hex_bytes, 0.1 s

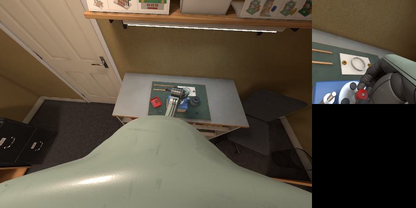R 203 775 475, -1 100 0, 69 0 72, 16, tips 19 39 148, 31 74 149, 8 73 150, -13 51 68. Camera 915, 0 88 47, 100 0 0

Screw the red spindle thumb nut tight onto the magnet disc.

8008008007FF8049B5FEB800800800800800800800800800800800800
